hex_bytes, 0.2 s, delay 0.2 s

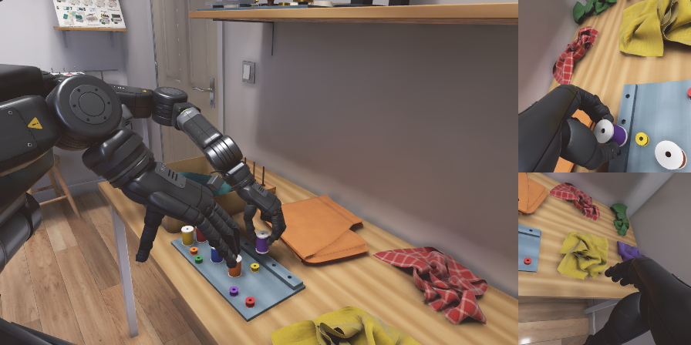R -90 289 406, 0 100 0, 99 0 14, 96, tips 15 -12 123, 21 106 124, 4 106 125, -13 107 122, -28 104 102. L 23 470 728, 0 100 0, -97 0 25, 25, tips 15 -26 124, 24 -65 125, 7 -66 125, -10 -41 59, -22 -41 54. Base. Camera 559, 1 38 92, 100 -3 0

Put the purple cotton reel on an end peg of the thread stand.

8008008008008008000008008008008008008008008008008008008008008008005AB8737957FF7FA7CAE43800800800800800800800800800800800800800800800800800800
